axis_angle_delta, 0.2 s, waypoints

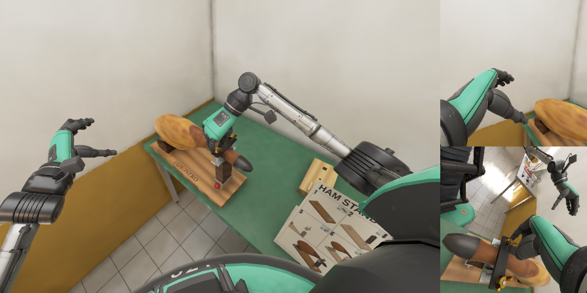R 434 -113 309, 16 6 -99, -40 92 -1, 5, tips 15 33 125, 15 60 126, 7 45 63, -11 42 56, -22 42 51. L 491 211 389, 71 -42 -57, -71 -41 -58, 93, tips 15 7 124, 21 -100 125, 4 -101 126, -12 -101 122, -27 -99 105. Base. Head -16 48. Camera 76 -22 725, 64 -18 -74, -27 -96 0

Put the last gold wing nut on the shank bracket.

right position: 0.0 0.0 -0.3; gripper: 0.0; thumb: 0.1 0.8 -0.2; index: 0.2 -0.9 -0.3; middle: 0.0 0.0 0.0; ring: 0.0 0.0 0.0; little: 0.0 0.0 0.0
left position: 0.0 0.0 0.0; gripper: 9.3; thumb: 0.0 0.0 0.0; index: 0.0 0.0 0.0; middle: 0.0 0.0 0.0; ring: 0.0 0.0 0.0; little: -0.1 -0.1 -0.1
base: 0.0 0.0 0.0
